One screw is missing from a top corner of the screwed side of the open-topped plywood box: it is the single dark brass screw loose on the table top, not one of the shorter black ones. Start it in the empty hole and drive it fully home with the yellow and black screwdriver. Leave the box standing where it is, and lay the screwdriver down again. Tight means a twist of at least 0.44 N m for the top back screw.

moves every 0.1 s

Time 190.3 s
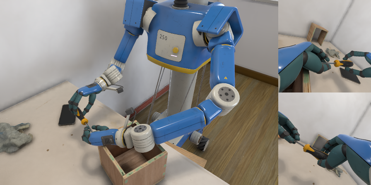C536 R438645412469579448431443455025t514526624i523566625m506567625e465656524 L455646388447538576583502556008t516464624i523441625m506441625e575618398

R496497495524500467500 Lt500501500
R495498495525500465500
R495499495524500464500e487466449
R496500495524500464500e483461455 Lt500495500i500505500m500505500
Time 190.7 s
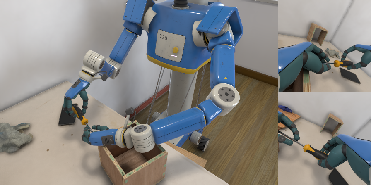C536 R438645411512597478417498444025t514526624i523566625m506567625e460646504 L455646388447538576583502556009t515465624i523441625m506441625e575618398

R496501495524501464500e480456459
R496502495524501465500t505526491i499489497m500487495e479452464 Li500505500m500505500
R496502495523501467500e485452466 Lt500496500i500505500m500505500
R497502496520501470500 Lt500499499i500501499m500501499
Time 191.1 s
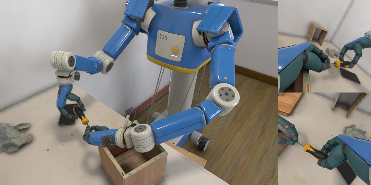C536 R437645411558581509430555454025t514526624i523566625m506567625e452628489 L455646388447538576583502556000t516461625i524447626m506447626e575618398

R500502497513501481500 Lt500495498i500502498m500502498
R501501498504501495500t503520495i499491498m500490497 Lt500494497
R501500499493501511500t501507499i500497499m500497499 Lt500494498m500502499
R503499500484500524500t500499500i500501500m500501500 Li499501500
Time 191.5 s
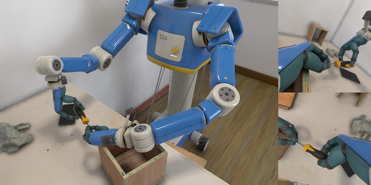C536 R437645411567573515437566459026t514525624i523566625m506568625e452623486 L455646388447538576583502556000t516460624i524448624m506448624e575618398

R504498501478500532500t500497500i500503500m500503500
R505498502476500535500t500495500i500505500m500505500
R505500503475500536500t501490499i500510500m500509499
R505500504475499535500t501493500i500507501m500506500
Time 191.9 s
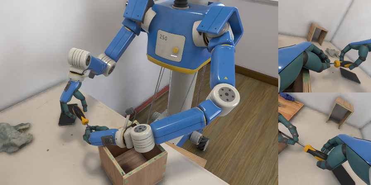C536 R438645411525596487418514445038t514520624i523572625m506574625e454640501 L455646388448538576583502556000t516459624i523448625m506447625e575618398

R504501504475499534500t501497500i500504500
R504502505476499534500
R504504505476500534500e511524549
R504504504477500533500
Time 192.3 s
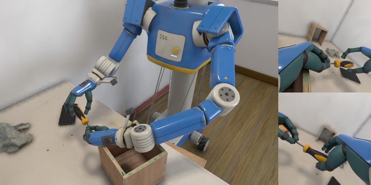C536 R438645412480587454426456449045t515516624i523576625m506577625e458652521 L455646388448538576583502556000t516459624i523448625m506447625e575618398

R503505503479500530500
R502505503481500527500
R502505502484499523500e516511521
R502505501486499521500e512507514
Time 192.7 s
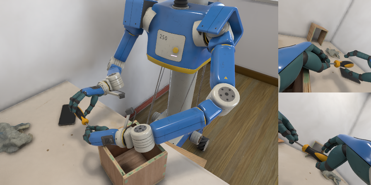C536 R438645412452558434450420466045t515517624i523576625m506577625e465658533 L455646388448538576583502556000t516459624i523448625m506447625e575618398

R501505501486500520500e508505509
R501505500487500518500
R500503500492500512500
R500501499
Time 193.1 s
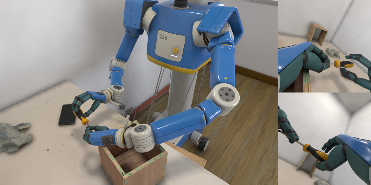C536 R438646412441533426471406481045t515517624i523576625m506577625e467659536 L455646388448538576583502556000t516459624i523448625m506447625e575618398

hold
hold
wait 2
R501499501t500505500i500496500m500495500
R502500501499501499500t500506499i500498500m500498499
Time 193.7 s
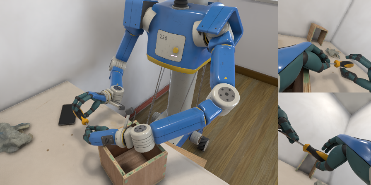C536 R438646412441533426472406481043t515518624i523575625m506576625e467659536 L455646388448538576583502556000t516459624i523448625m506447625e575618398

Rt500505500i500497500m500496500
R500500500t500504500i500496500m500496500
hold
Rt500503500i500496500m500495500
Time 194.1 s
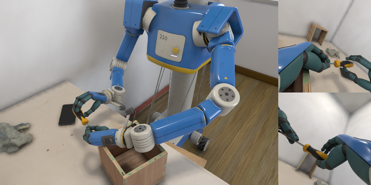C536 R439646413440533427471406482032t515523624i523571625m506571625e468660536 L455646388447538576583502556000t516459624i523448625m506447625e575618398

Rt500503500i500497500m500496500
Rt500500501i500497500m500496500
Rt500498500i500497500m500495500
Ri500497500m500501500
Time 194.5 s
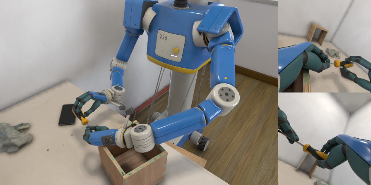C536 R439646413440533427471406482029t515523625i523567625m506566625e468660536 L455646388447538576583502556000t516459624i523448625m506447625e575618398

Ri500496501
Rm500502500
Ri500495500
Rt500506499i500497499m500498499
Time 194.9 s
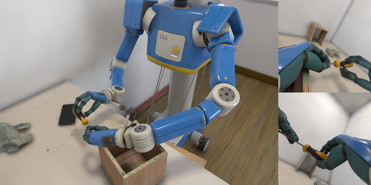C536 R439646413440533427471406482029t515522624i524564626m506568625e468660536 L455646388448538576583502556000t516459624i523448625m506447625e575618398

Rt501516497i499493498m500493498
Rt502525493i498489496m500489496
Rt502525492i498486495m500490496
Rt502526492i498485495m499489496 Lm500502499
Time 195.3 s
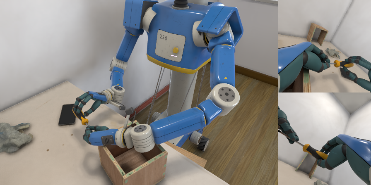C536 R439646413440533427471406482024t515526624i523563626m507565624e468660536 L455646388447538576583502556000t516459624i523448625m506447625e575618398

R501499498501500500500t502525492m499489496 Lt500498499i500499500m500500499
R502499497502500498500 Lt499503500i501496500m500497500
R501497497506500492500 Lt499506501i501494501m500495500
R500496497510500485500 Lt499506501i501494501m500495500
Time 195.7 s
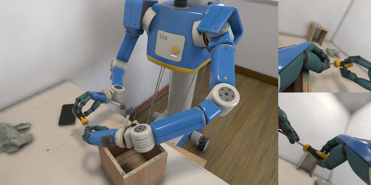C536 R439646412442538428466408479023t515525624i523563626m506565624e469660535 L455646388447538576583502556003t515462624i524444625m506444625e575618398

R500495497512499482500
R500495497514499481500e492495489
R499495497515499478500e485491482
R498495496517499476500e483488475
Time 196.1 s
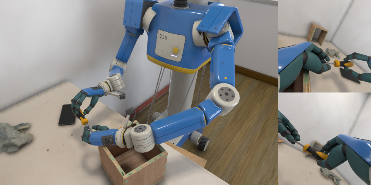C536 R438645412456564438444426463023t514525624i523563626m506565624e467659531 L455646388447538576583502556010t515465624i524441626m506441625e575618398

R497495495520500472500e482485466
R497495495522500469500e483480458
R497497495524499466500
R496498494525499465500
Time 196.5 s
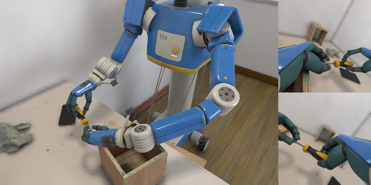C536 R438645411489592461421468447023t514525624i523563626m506565624e461652516 L455646388447538576583502556010t515465624i524441626m506441625e575618398

R496498494525500464500t505526492
R497499495524500464500 Lt500495500i499506500m500504500
R498500495524500464500e483458458
R497501495524500465500e481453463 Lt500495500i500506499m500504500
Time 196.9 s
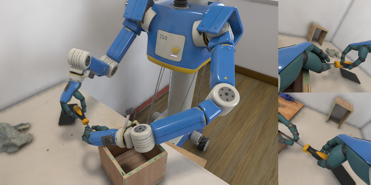C536 R438646411537593494420528447023t514525624i523563626m506564624e456638497 L455646388447538576583502556003t515462624i524445626m506443625e575618398

R497501495523501466500e486452464 Lt500495500i500505499m500504500
R499502496521500469500 Lt500501500i500503500m500504500
R501501497513500480500 Lt500498499i499500500m501500500
R502499498504500494500t503520494i499489496m500492497 Lt501493498i499501499m500500499
